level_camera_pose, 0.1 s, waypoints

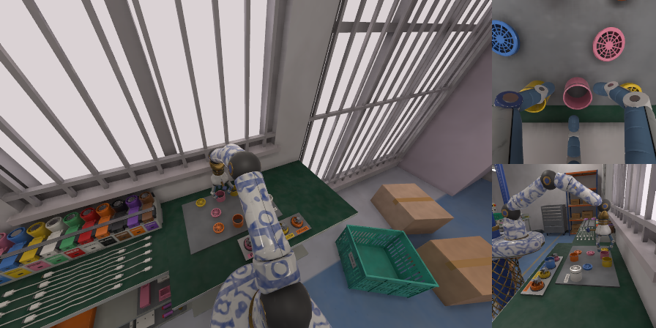R -140 716 624, 0 100 -1, -100 1 10, 65, tips 0 -41 147, 35 21 146, -35 20 147. Base. Camera 1549, 0 63 77, 100 0 0
R465679406500600499400501510065t500500500i500500500m500500500 B500500500

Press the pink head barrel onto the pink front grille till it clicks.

R462681409500600500400500510065t500499499m501500499 B501500501
